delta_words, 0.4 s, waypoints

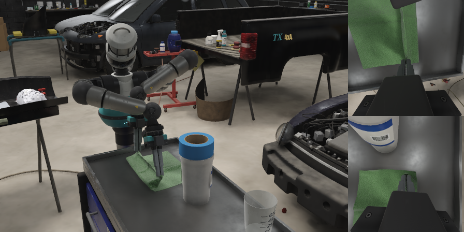R -59 662 1156, 12 89 -43, -90 -9 -43, 2. L -160 663 1365, -4 98 -18, -90 -11 -42, 2. Camera 1828, 0 36 93, 100 1 0

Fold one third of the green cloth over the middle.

R right 17 down 30 away 8 tipnear 1 open 1 L right 17 down 29 away 9 tipnear 1 tipleft 1 open 1
